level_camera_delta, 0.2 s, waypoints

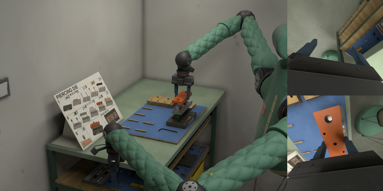R 206 803 2098, 0 100 0, 91 1 -42, 56. L -129 962 1551, 0 100 0, 0 0 100, 110. Base. Camera 960, 0 35 94, 100 0 0

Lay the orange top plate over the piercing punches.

R500502500499500499490 L500500499500500500500 B500500500
